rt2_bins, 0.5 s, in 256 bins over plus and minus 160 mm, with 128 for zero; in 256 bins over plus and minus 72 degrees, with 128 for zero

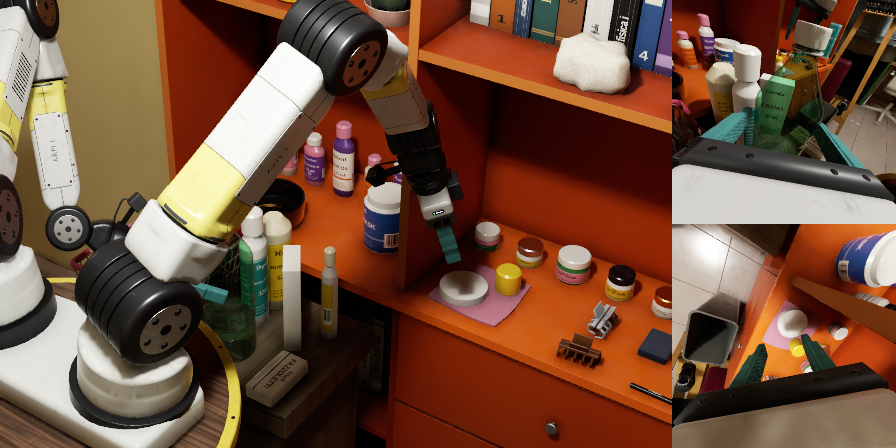R 678 -278 886, 33 -13 -93, 74 65 18, 58. L 461 32 820, 53 -76 -37, -82 -57 0, 105. Camera -690 -947 1954, 69 45 -57, 55 -83 1

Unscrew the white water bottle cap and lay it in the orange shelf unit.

0 72 196 158 140 134 99 127 130 124 126 128 128 133 68
